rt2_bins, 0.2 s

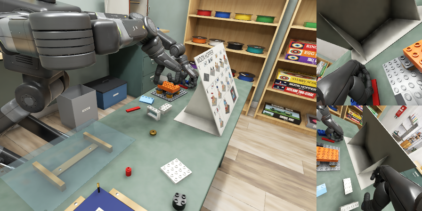R 532 -101 896, 1 -1 -100, 98 20 0, 24, tips 17 19 106, 16 74 108, 6 43 74, -10 40 66, -22 39 59. L 670 214 760, 0 -1 -100, -88 47 0, 0, tips 17 -39 105, 20 -50 107, 6 -44 65, -10 -42 58, -22 -41 53. Base. Camera 492 -760 1173, 1 87 -49, 100 3 8

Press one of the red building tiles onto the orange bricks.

0 128 128 128 128 128 128 190 128 128 128 128 128 128 128 128 128 128 128 128 128 128 128 129 129 129 128 128 128 255 128 128 128 128 128 128 128 128 128 128 128 128 128 128 128 128 128 128
